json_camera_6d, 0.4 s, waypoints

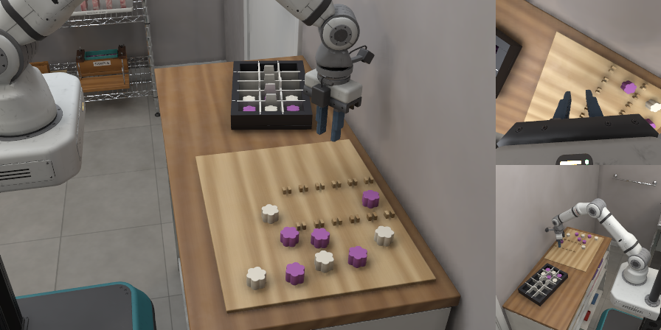R 166 -70 1176, 0 82 57, 68 42 -61, 28. Base. Camera 723, -1 -82 -57
{"arm": {"position": [0.166, -0.070, 1.176], "rotation": [0.736, -0.388, 0.554, 0.676, 0.420, -0.605], "gripper": 0.028}, "base": [0.000, 0.000, 0.000]}

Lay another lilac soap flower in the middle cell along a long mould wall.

{"arm": {"position": [0.240, 0.017, 1.090], "rotation": [0.752, -0.381, 0.538, 0.659, 0.427, -0.619], "gripper": 0.028}, "base": [0.000, 0.000, 0.000]}
